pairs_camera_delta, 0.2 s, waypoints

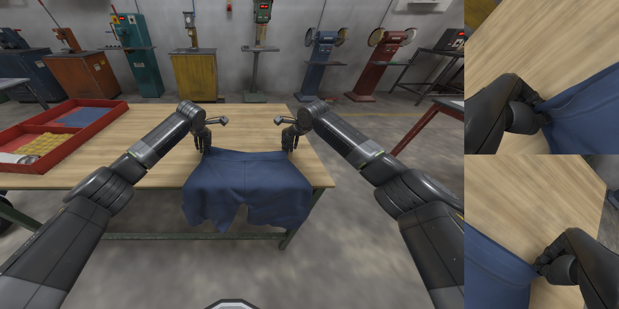R 234 -19 680, 0 85 53, -6 -53 85, 0, tips 9 50 122, 21 45 124, 1 55 129, -13 47 122, -28 49 109. L -108 -15 677, 0 85 53, -4 53 -85, 0, tips 16 -39 125, 22 -51 126, 3 -48 125, -12 -47 122, -27 -49 109. Base. Camera 1273, 0 -75 -66

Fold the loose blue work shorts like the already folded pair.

R: position x=+0 y=+0 z=+1 rotation rx=-0.1 ry=+0.0 rz=+0.0 thumb thumb_x=+12 thumb_y=+34 thumb_z=-22 index index_x=-3 index_y=-20 index_z=-11 middle middle_x=+4 middle_y=-19 middle_z=-10 ring ring_x=+0 ring_y=+1 ring_z=+0 little little_x=+0 little_y=+0 little_z=+0 | L: position x=+0 y=+0 z=+1 rotation rx=-0.1 ry=+0.0 rz=+0.0 thumb thumb_x=+6 thumb_y=-43 thumb_z=-26 index index_x=-4 index_y=+27 index_z=-14 middle middle_x=+2 middle_y=+12 middle_z=-7 ring ring_x=+0 ring_y=-1 ring_z=+0 little little_x=+0 little_y=+0 little_z=+0 | base forward=+22 left=+0 turn_left=+0.0
